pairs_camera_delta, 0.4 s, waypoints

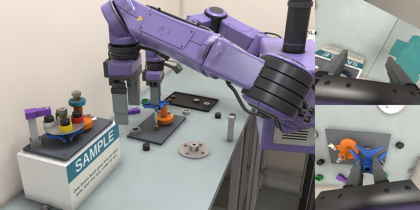R -7 -19 1308, 1 91 41, -19 40 -89, 26. L -67 9 794, 2 91 40, -20 40 -90, 94. Base. Camera 653, -1 -91 -41

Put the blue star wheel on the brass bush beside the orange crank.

R: position x=+0 y=+6 z=+3 rotation rx=+0.0 ry=+0.1 rz=+0.0 grip=-10 | L: position x=+0 y=+0 z=+0 | base forward=+0 left=+0 turn_left=+0.0
